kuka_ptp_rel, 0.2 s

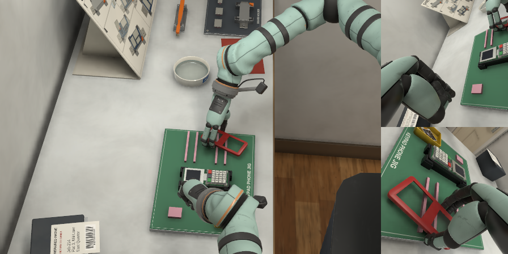R joints 66 70 -66 104 115 -52 -20, 496 -190 27, 0 0 -100, 31 95 0, 44, tips 13 10 105, 18 66 105, 4 66 105. L joints 90 73 -80 128 66 -49 68, 490 104 143, 16 -13 -98, -76 62 -21, 0, tips 18 -37 68, 15 -38 104, 5 -37 63. Torso joints 205. Base. Camera 343 795 1185, 14 -65 -75, -97 -23 1

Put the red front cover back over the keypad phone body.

R: GRIP(28.3)
R: SET_thumb({thumb_x 0.0, thumb_y 4.6, thumb_z -1.1})
R: SET_index({index_x 0.0, index_y -2.6, index_z -0.6})
R: SET_middle({middle_x 0.0, middle_y -2.1, middle_z -1.2})
